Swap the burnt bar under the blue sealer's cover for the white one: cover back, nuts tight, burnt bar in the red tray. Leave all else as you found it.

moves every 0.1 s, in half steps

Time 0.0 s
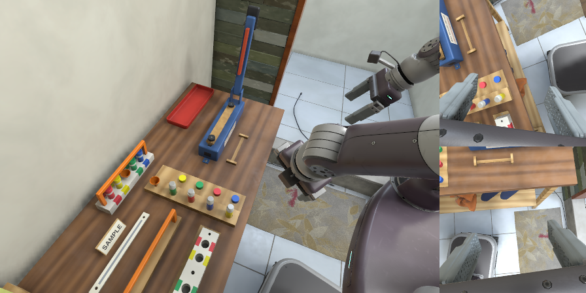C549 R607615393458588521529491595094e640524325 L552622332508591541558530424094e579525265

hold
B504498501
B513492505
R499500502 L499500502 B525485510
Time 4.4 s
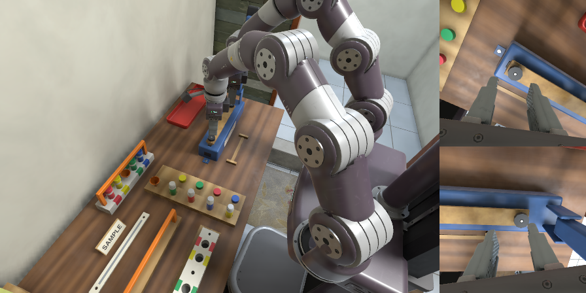C549 R525653446503600507513492599042e565547411 L507653401501600500506500600042e536557349

R496506505 L496512505498528503500
R500500500
hold
hold
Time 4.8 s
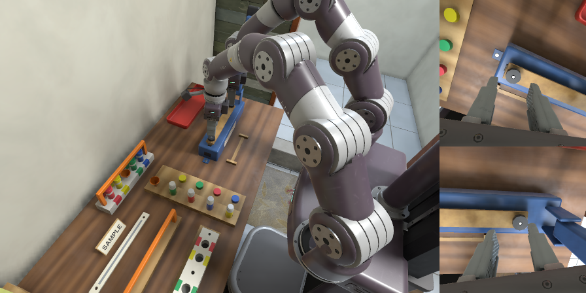C549 R525654447503600508513492599042e564549412 L507654401500600500514500599042e536558350

hold
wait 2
R501496496 L501496496
hold
hold
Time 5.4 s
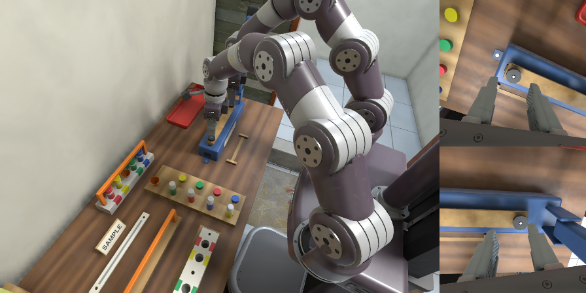C549 R525654447503600508513492599042e564548412 L507654401500600500514500599042e536558350

hold
R504510505500500500495 L500514497500498500495
R506526512 L500530497
R507540515500498500500 L500544497
R505544514 L501548498500498500500
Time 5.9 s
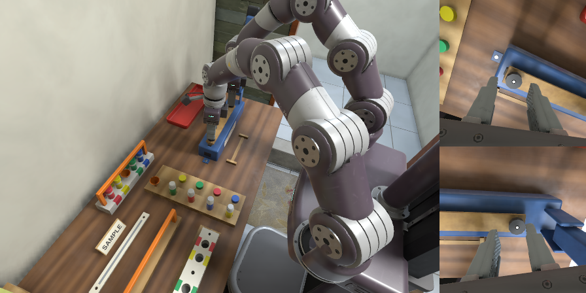C549 R526659449504600507512492599037e563552414 L506659401500600499513501599042e535562352

R503536510 L501540498
R503524502 L501528498
R502512497 L500512497
hold
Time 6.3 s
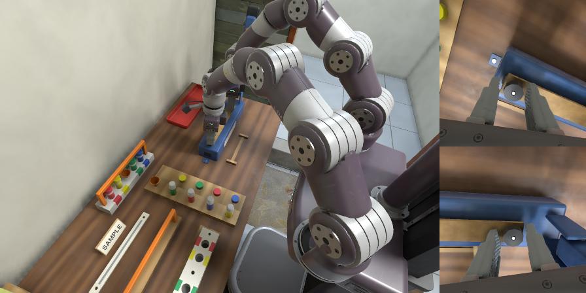C549 R526665451503600508512492599037e561556417 L506666401500600499512501599037e534565354

hold
R501498498500500500463 L502498497502500501463
hold
hold
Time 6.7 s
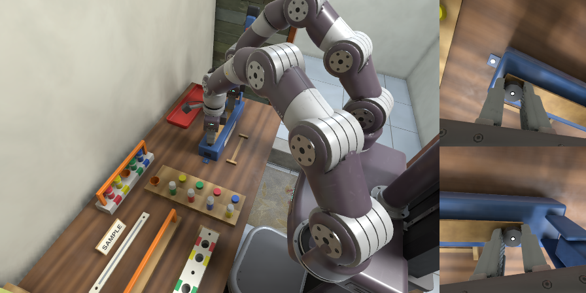C549 R527665451503600507512492599026e561556417 L506666401499600500512500599025e534565354

hold
R501498496500492500500 L501498496498492499500
R501498496500454497500 L501498496498454499500
R501498496500412493500 L501498496500412500500
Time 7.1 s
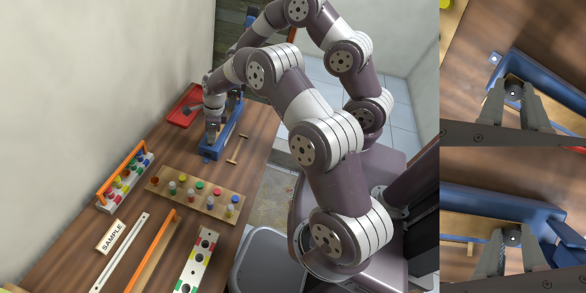C549 R527665451503600507499493600025e561556417 L506666401500600500499500600025e534565354

R501498496500392490500 L501498496500392500500
R501498496498386489500 L501498496500388500500
R501498496497386490500 L501498496500388500500
R501498496497388490500 L501498496500388500500
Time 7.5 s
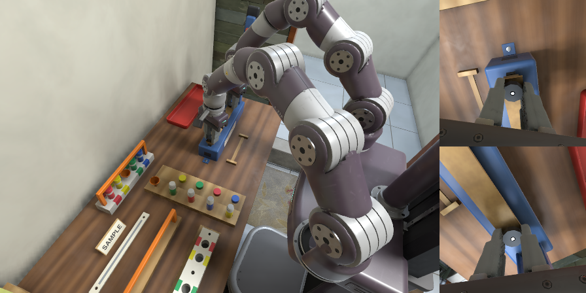C549 R526665451503600508420497560025e561556417 L507666401500600500420500560025e534565353

R501498496497386490500 L501498496500388500500
R501496496495386489500 L501498496500388500500
R501496496497388488500 L501498496500388500500
R501496496497388488500 L500498497500386500500
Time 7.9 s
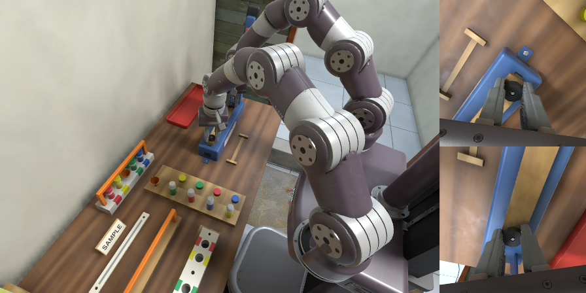C549 R526665451502600508402503481025e561555417 L507666401500600500402500481025e534565353

R502496494497388488500 L500498497501386498500
R502496494498388486500 L500498497501388498500
R502496494499388484500 L500498497501388498500
R502496497501388486500 L498498496501388498500
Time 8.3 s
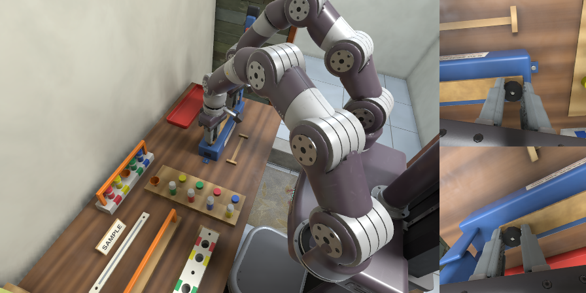C549 R526665451502600507448507415025e561555417 L507666401500600500448500415025e534565353

R502496497499386487500 L498498496501388498500
R502496497499388487500 L498498496500388500500
R502496497501388488500 L498498496500386500500
R502496497500390490500 L498498496500390500500
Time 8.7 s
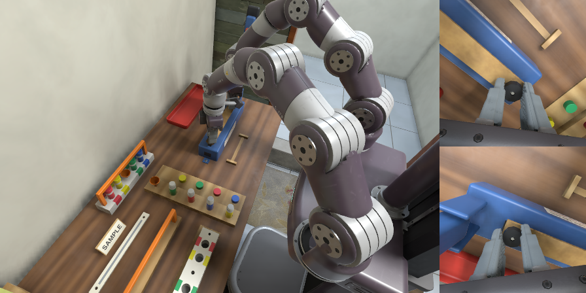C549 R526665451502600507528506404025e561556417 L507666401500600500528500404025e534565353

R502496497501408491500 L499498494500408500500
R501496496500430493512 L499498494500430500512
R501496496501464496500 L499498494500462500500
R502496497501496498500 L499498494500496500500
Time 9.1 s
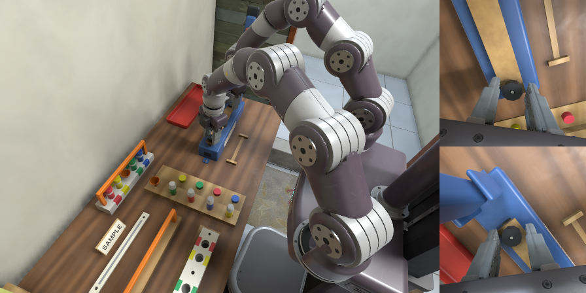C549 R526665450503600508564504424037e561556417 L506666401500600500565500424037e534565353

R501498498502544504500 L500498497500546500500
R500498500502586507500 L501498498500586500500
R500498500503606510500 L501498498502606501500
R501498498503610510500 L501498498502610501500
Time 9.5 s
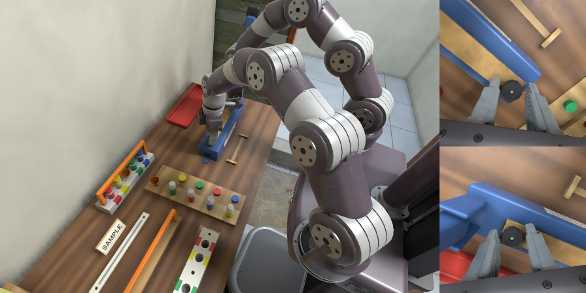C549 R526665451503600508508508401037e561556417 L506666401500600500508500400037e534565353

R502498497503612510500 L501498498500612500500
R502498497504612508500 L501498498500612500500
R500498497504612508500 L500498497500612500500
R500498497503612510500 L500498497502614501500
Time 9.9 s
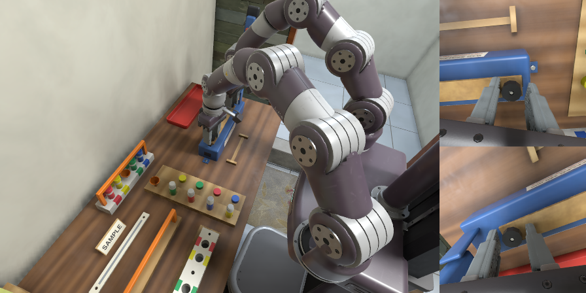C549 R526665451504600508432508428037e561556416 L506666401500600500431500427037e534565353

R501498498503610510500 L501498498502612501500
R501496498505612511500 L501498498500612500500
R501496498505612511500 L501498498500612500500
R501498496503612510500 L500498497500612500500
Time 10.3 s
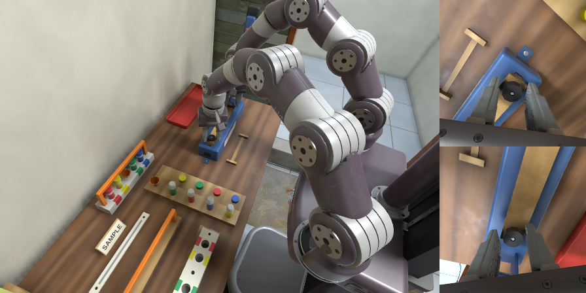C549 R526665451503600508400503502037e562556416 L506666401501600500400501502037e534566353

R501498496503612510500 L500496497502612501500
R501498498503612510500 L501498498502614501500
R501498498503612510500 L502498497502612501500
R501498498503612510500e500502500 L502498497500612500500e496496505
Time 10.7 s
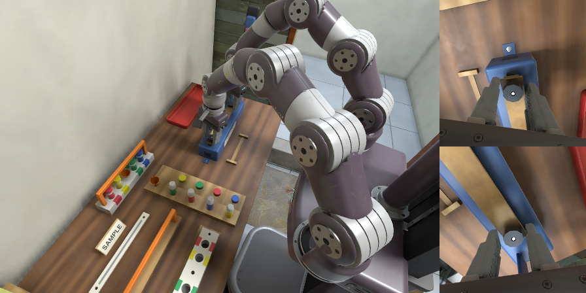C549 R526665451503600508426497568037e562556416 L507666401500600500427500568037e534565353

R500498497503612510500 L500498497500612500500
R500498497504610508500 L500500497502610501500
R501498498504592508500 L500500497502592501500
R502496497502568507463 L501496498500570500463
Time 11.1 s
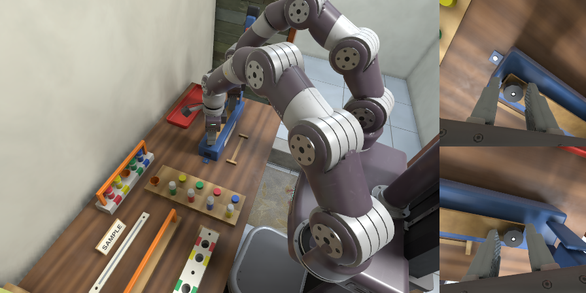C549 R526665451503600508501492600037e562556416 L506666401500600500501500600036e533565354

R502498497502536504500 L502498497500538500500
R501498498500502500500 L502498494500502500500
R501498496499454494500 L502498494500454500500
R501498496499414492500 L502498494500414500500
